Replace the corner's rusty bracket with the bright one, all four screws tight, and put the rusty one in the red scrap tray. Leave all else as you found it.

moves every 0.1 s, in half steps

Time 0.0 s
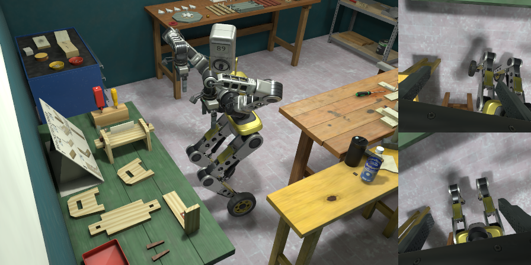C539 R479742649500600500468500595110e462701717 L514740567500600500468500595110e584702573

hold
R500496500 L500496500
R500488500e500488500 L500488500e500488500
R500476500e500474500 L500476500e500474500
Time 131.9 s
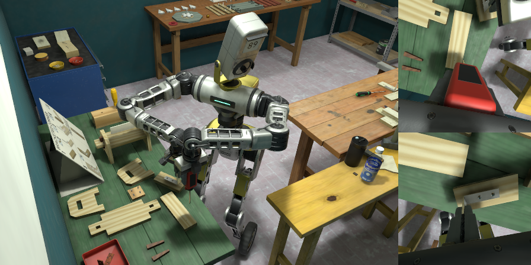C539 R481775513499600500414499550003e425717557 L494740473495600507583500555042e569689478

R500500500
hold
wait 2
R502506501501500498500
R503512503501498498500
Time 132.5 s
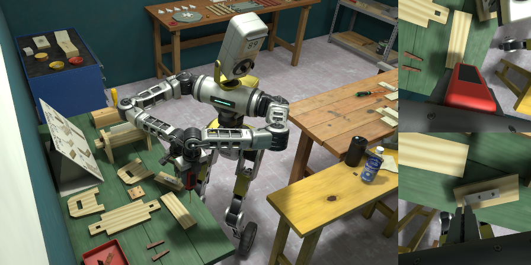C539 R481775513500600500414500550003e425717557 L495740473495600507583500555042e569689478

R501512502
R500506500
hold
hold
R501500504
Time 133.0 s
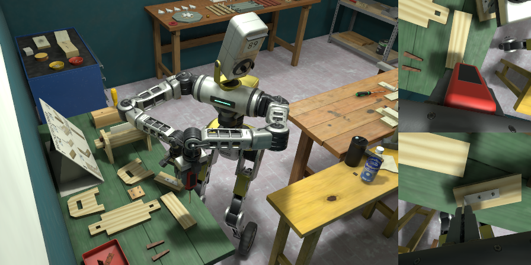C539 R481777513500600501413500550003e425718557 L494740473495600507583500555042e569689478

R502498506
R501500504502498499500
hold
R502500499500500500500
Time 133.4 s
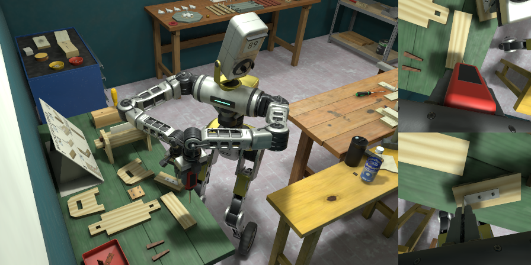C539 R482777514501600501413500549003e425718557 L494740473495600507583500555042e569689478

hold
R500500500
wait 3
R499498498
hold
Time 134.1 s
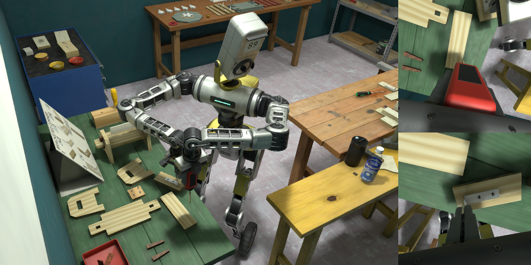C539 R482777513501600501413500549003e425718557 L494740473495600507583500555042e569689478

R500500500
hold
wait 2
R500502500500500500517
hold
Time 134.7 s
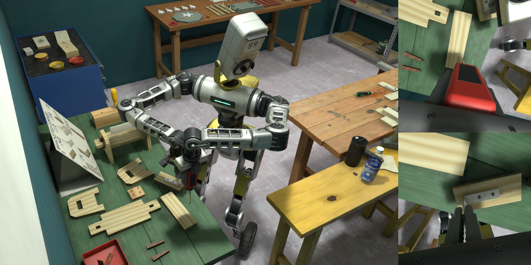C539 R482777513501600501413500549019e425718557 L494740473495600507583500555042e569689478

hold
hold
R500486500
R500462500
